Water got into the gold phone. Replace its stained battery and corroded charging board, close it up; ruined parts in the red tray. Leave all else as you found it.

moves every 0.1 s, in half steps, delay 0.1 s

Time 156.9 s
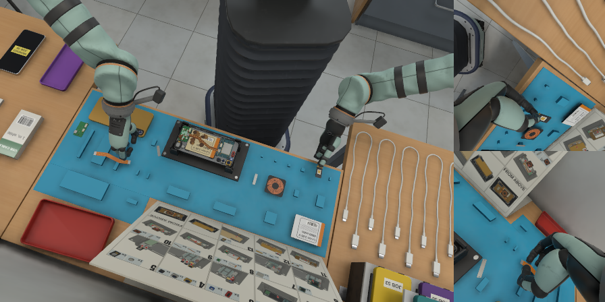C568 R458666317513599505471509405001t515529590i516550592m505537562e417572374 L571670310457506410505401491000t514465604i515456605m505462552e641593346

R590502535481502480500e502540502
R589504533481502480500
R585504532483500481500
R576504530484500483500
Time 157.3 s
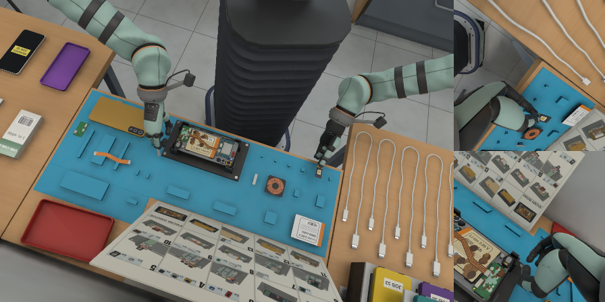C568 R478667323527596491470500404001t515529590i516550592m505537562e417583375 L572670310457506410505401491000t514465604i515456605m505462552e641593346

R560508521490502490500
R544512513
R524508507500500498500
hold
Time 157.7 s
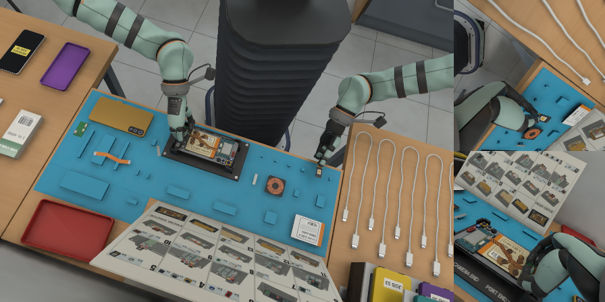C568 R488669326531594487469497405001t515529590i516550592m505537562e420592375 L572670310457506410505401491000t514465604i515456605m505462552e641593346

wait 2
R500496502
hold
R502502502
R502508502498502500500
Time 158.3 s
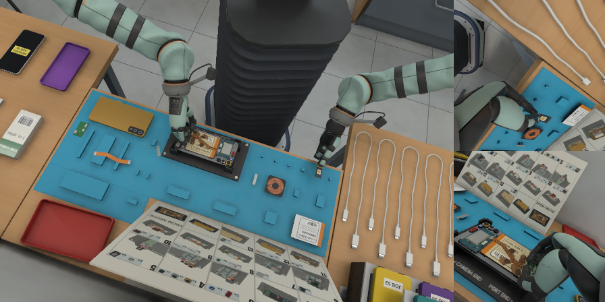C568 R488670326532594487470497405001t515529590i516550592m505537562e420593375 L572670310457506410505401491000t514465604i515456605m505462552e641593346

R500506502
R500504502
Re504498491
hold
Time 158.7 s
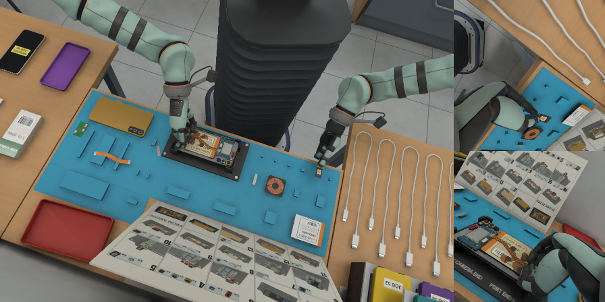C568 R488672326532594486469496405001t515529590i516550592m505537562e421594375 L572670310457506410505401491000t514465604i515456605m505462552e641593346

hold
hold
R502498502
R500500502
hold
